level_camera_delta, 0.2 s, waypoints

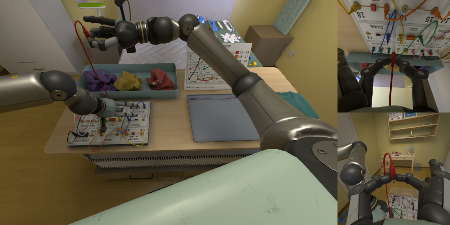R -241 191 410, -97 -1 -25, -25 0 97, 5, tips 0 -13 129, 23 83 143, 0 9 130, -23 82 143. L -257 503 370, 0 86 50, -100 0 -1, 8, tips 0 12 145, 23 -103 129, 0 -14 147, -23 -103 129. Base. Head -19 54. Camera 684, 0 81 58, 100 0 0

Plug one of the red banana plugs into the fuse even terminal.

R500500500500500500495t500502499i500501500m500496498r500500500 L500500499499501500492t500481489i500506505m500530483r500506505 B500500500 E500500
